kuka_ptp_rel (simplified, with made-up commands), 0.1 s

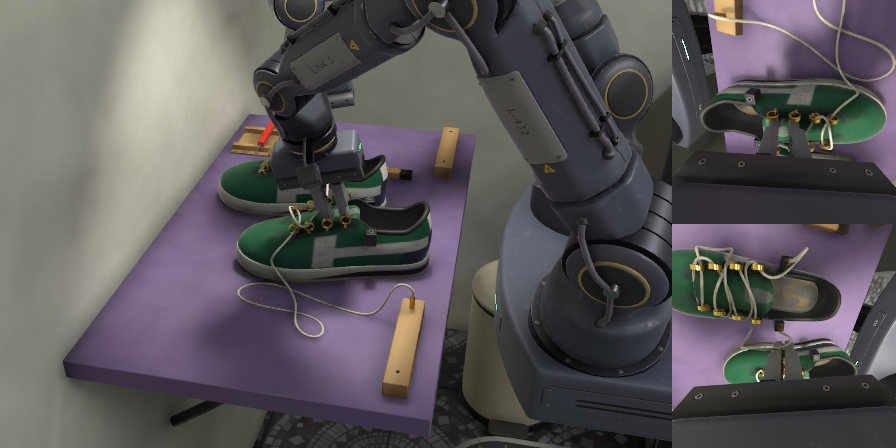R joints -28 36 -9 89 -9 71 -76, 444 -69 127, -18 2 -98, -96 -21 17, 2. L joints -14 34 8 102 -7 57 -55, 405 39 94, -18 -25 -95, 97 11 -22, 13. Torso joints 472. Base. Camera 210 913 645, 18 -82 -54, -98 -22 0

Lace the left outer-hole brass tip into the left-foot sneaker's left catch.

R: PTP_REL {A1 -0.52, A2 -0.77, A3 -0.32, A4 -0.31, A5 -1.04, A6 0.72, A7 0.38}
R: GRIP(0.3)
